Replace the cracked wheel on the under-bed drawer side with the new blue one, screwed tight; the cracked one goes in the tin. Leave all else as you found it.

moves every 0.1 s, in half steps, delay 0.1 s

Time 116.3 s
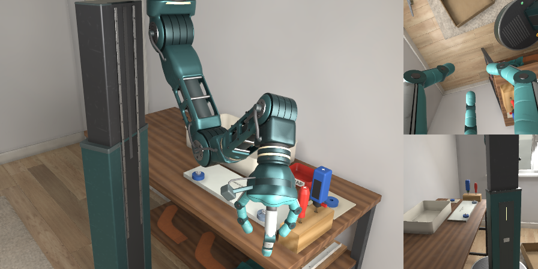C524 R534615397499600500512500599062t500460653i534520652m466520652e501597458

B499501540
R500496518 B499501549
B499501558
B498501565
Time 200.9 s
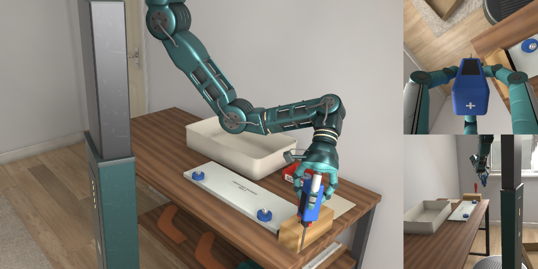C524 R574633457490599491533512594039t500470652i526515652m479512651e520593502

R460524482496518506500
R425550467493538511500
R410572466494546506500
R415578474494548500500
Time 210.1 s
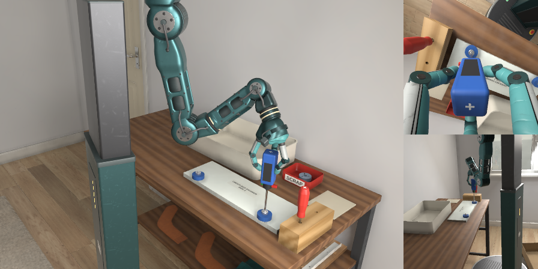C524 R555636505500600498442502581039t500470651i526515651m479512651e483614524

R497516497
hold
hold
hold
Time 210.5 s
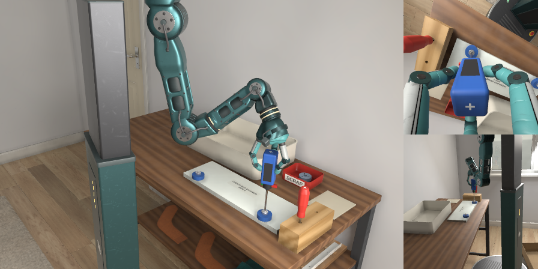C524 R555636505500600498440502580039t500470651i526515651m480512651e483614524

Rm529484483
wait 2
R495514498501500502500
R494512496501494502500
R494510496503492501500
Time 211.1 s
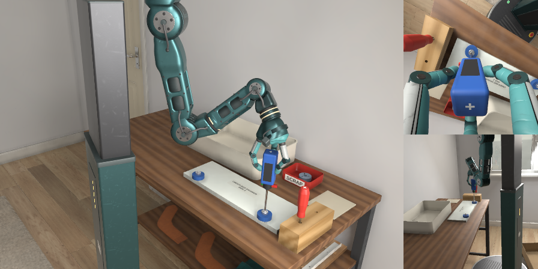C524 R555636505500600498438502578039t500470651i526515651m479512651e483614524

R497506497503492501500
R496496495
R502482495500502500500
R537464489500518500500
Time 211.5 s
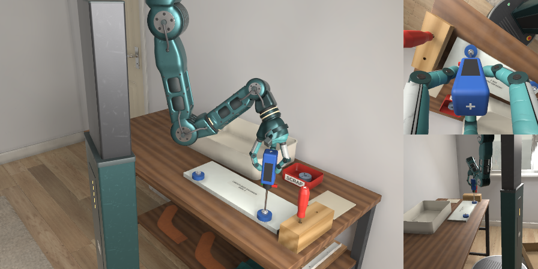C524 R555635505500600499434501575039t500470651i526515652m479512651e483614524

R574454487502534499500
R603458486504540501500
R613468484503538503500
R607474474501536502500
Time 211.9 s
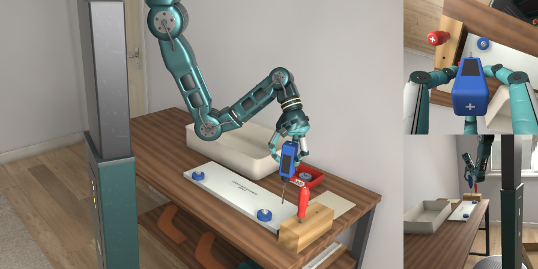C524 R572627503499600501454499589039t500470651i526515651m479512652e502608522

R594478465499534498500
R572488463497532497500
R550498466497526497500
R524502479497514497500
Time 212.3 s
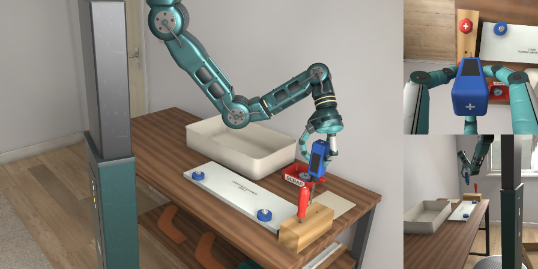C524 R592624497498600500476500597039t500470651i526515651m479512652e522596519

hold
hold
R493498498
hold
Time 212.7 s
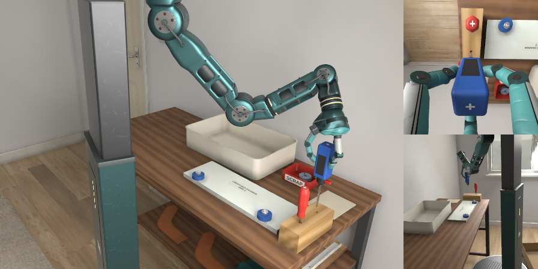C524 R594624495499600499480501598039t500470651i526515651m479512652e525593518

hold
hold
R497496499
hold
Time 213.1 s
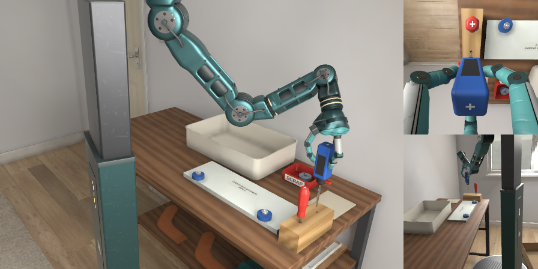C524 R594624495499600499480501598039t500470651i526515651m479512652e525593518

hold
hold
R495504498
R495514498501500497500
R495518498
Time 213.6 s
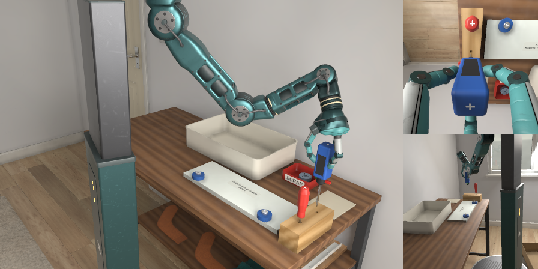C524 R594625495499600499480501598039t500470651i526515651m479512652e525594518

R495518498
R495516498501500497500
R497518499
R497526497
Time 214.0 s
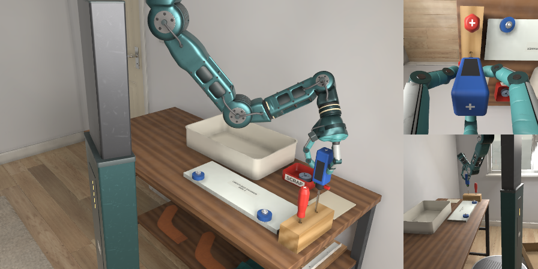C524 R594629495500600500480500598039t500470651i526515651m479512652e523595518

R495534498m530484482
R495536498m530484482
R497534499m530484482
R497532499m530484482
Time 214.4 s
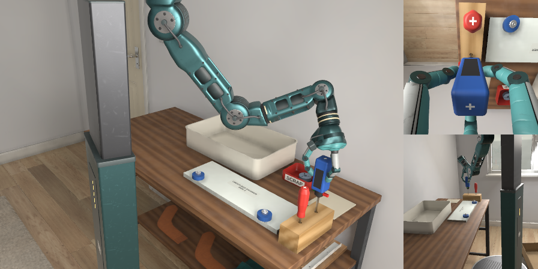C524 R594637495500600500480500598039t500470651i526515652m479512652e521597518

R497526497499502496500m530484482
R497518497m530484482
R497510499m530484483
Rm530484483
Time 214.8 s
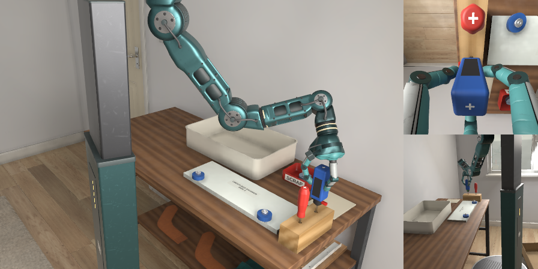C524 R594644495500600499480501598039t500470651i526515651m479512652e520598519

R497494497m530484482
Rm530484482
R499492496m530484482
Rt500524489i470483483m523488488
R501494497t500509497i489494496m508496497
Rt500499500i500500501m500500501
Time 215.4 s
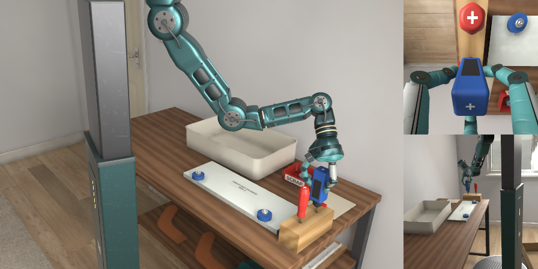C524 R594645495500600499480501598039t500470651i526515652m479512652e519598519

Rt500499500i501500500m499501500
R501492496t500499500i501500500m499501500
R501490497t500499500i501501500m498501500
R501484497t500495500i504502500m494504500
